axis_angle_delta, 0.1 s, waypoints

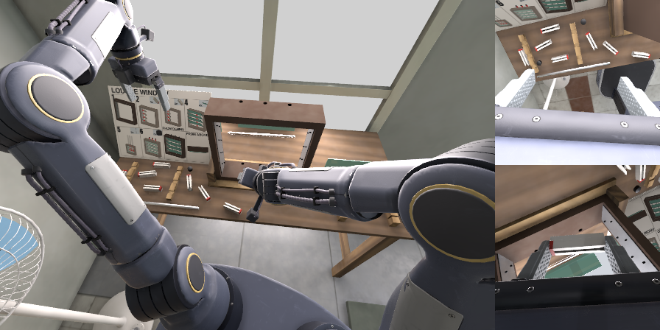R 402 168 185, 44 44 -78, -22 90 39, 69. L 420 500 376, 0 -1 -100, 0 -100 1, 110. Base. Camera 42 32 750, 57 24 -78, 39 -92 0

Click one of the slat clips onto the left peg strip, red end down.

right position: 0.5 2.8 5.8; rotation: 0.91 -0.04 0.42 12.4; gripper: 5.9
left position: 0.0 0.1 0.0; rotation: 0.97 0.17 -0.19 0.3
base: 0.0 0.0 0.0
